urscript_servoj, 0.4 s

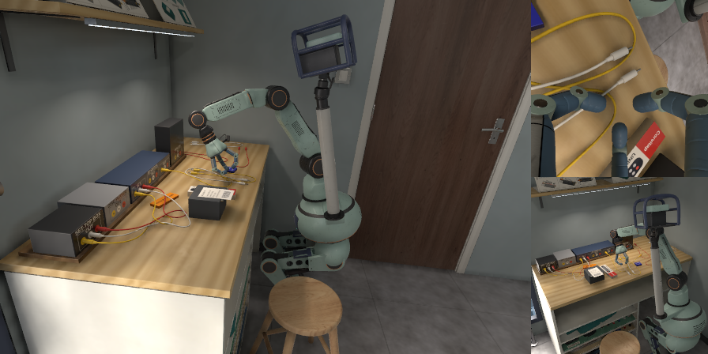R joints -22 17 82 8 99 -96, 369 192 60, -55 2 -83, -39 88 28, 33, tips 0 -24 133, 21 12 133, -21 12 132. Torso joints 18. Base. Camera 155 1435 569, 4 -92 -39, -99 -7 7
servoj([-0.3926, 0.2937, 1.4379, 0.1454, 1.7209, -1.6757])
rq_move(197)
set_thumb([0.000, -0.024, 0.133])
set_index([0.021, 0.012, 0.133])
set_middle([-0.021, 0.012, 0.132])
set_torso([0.018])
set_base([0.000, 0.000, 0.0000])

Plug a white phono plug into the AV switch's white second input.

servoj([-0.5456, 0.2919, 1.5345, -0.0690, 1.6996, -1.9786])
set_base([0.000, 0.000, 0.0002])
